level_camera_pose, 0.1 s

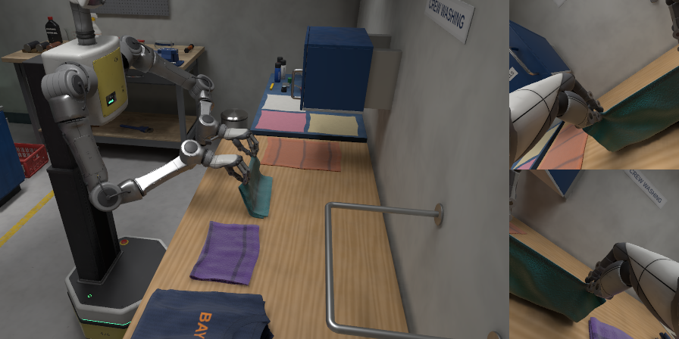R -29 801 1284, 55 83 -8, 82 -56 -12, 0, tips 17 40 135, 26 54 136, 6 55 136, -11 52 132. L 0 801 1490, 55 83 -8, -82 56 12, 0, tips 17 -43 135, 27 -56 136, 6 -57 136, -12 -52 132. Base. Camera 1749, 0 51 86, 100 -1 0
R493700571555583492582444488000t500500500i500500500m500500500r500500500 L500700623555583492418556512000t500500500i500500500m500500500r500500500 B500500500

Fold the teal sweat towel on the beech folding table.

R488704572559580491579440488000t505537482i494479490m499490494 L495704623559580491421560512000t505464482i493521490m499512494
